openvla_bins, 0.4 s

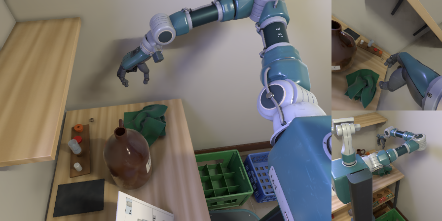R -110 -106 811, 2 64 77, -100 6 -3, 54, tips 15 13 124, 23 81 126, 6 82 125, -10 40 66, -21 39 60. Base. Camera 1620, -1 -63 -78

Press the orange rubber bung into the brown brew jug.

128 128 128 128 128 128 144 128 128 128 128 128 128 128 128 128 128 128 128 128 128 128 131 123 131
